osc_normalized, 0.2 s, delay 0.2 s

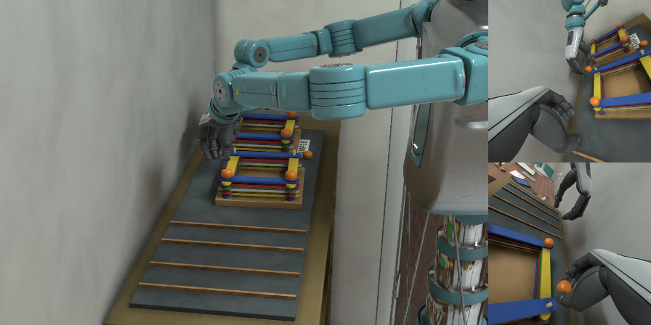R 575 -104 116, 1 0 -100, 60 80 0, 19, tips 15 29 124, 24 63 126, 6 62 125. L 564 109 159, -1 0 -100, -64 77 0, 36, tips 15 -21 124, 24 -72 126, 6 -72 125. Base. Camera 317 1619 834, 11 -91 -41, -99 -12 -1

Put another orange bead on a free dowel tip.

[-0.016, -0.017, 0.003, -0.003, -0.005, -0.013, 0.91, 0.000, 0.000, 0.000, 0.000, 0.000, 0.000, 0.000, 0.000, 0.000, 0.000, 0.000, 0.000, 0.000, 0.000, 0.000, 0.25, 0.000, 0.000, 0.000, 0.000, 0.000, 0.000, 0.000, 0.000, 0.000, 0.000, 0.000, 0.000]
